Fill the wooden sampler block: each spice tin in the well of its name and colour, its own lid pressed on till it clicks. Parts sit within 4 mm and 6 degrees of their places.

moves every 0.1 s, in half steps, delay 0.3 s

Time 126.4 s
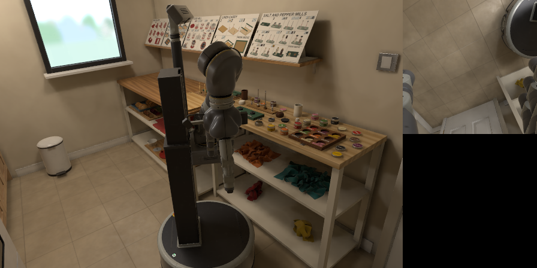C525 R507600410500600500494500600152t500408676i530590678m500590678r470590678e519555505

hold
Re497514497
hold
hold
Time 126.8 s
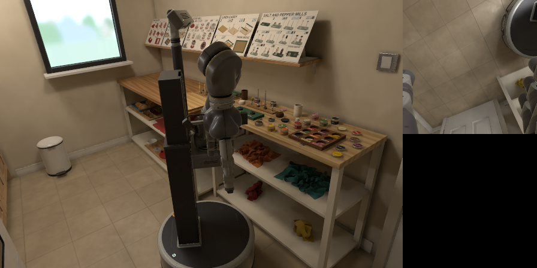C525 R507600410500600500494500600152t500408676i530590678m500590678r470590678e518560504

hold
hold
hold
Ri500503499r500503499
Ri500513494r500513494
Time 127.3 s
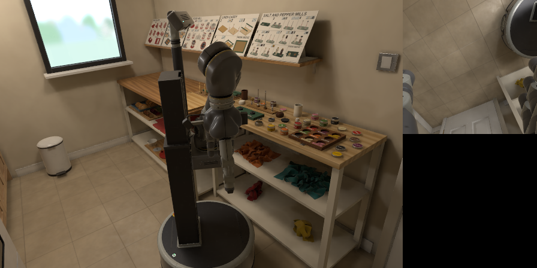C525 R507600410500600500494500600152t500408676i530590678m500590678r470590678e517561504

Ri500520490r500520490
Ri500528483r500528483
Ri500521485r500521485
Ri500514489r500514489
Ri500505496r500505496
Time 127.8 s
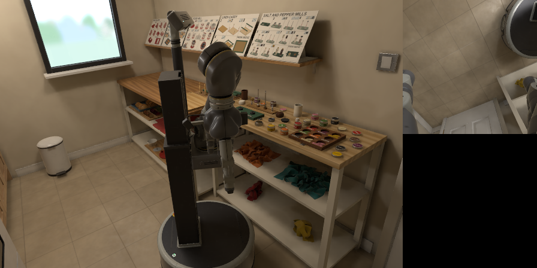C525 R507600410500600500494500600152t500407676i530611668m500590678r470611668e517561504

Ri500505496r500505496
Rt500501500i500503497m500499500r500503497
R501500502500498500500t500509500m500491500
R504498505500496500500t500512500m500488500
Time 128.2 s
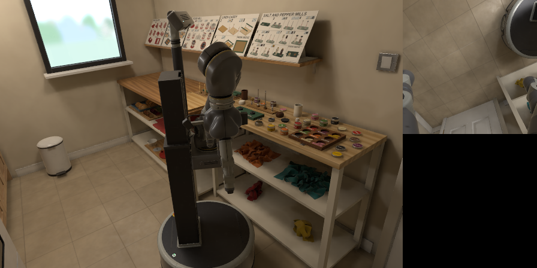C525 R507600410500600500494500600152t500407676i530623659m500590678r470623659e517561504

R507496510500492500500t500511499m500489499
R513498515500486500500t500509499m500490499
R517500522500480500500t500507500m500489500
R521500527501476502500t500507500m500488500
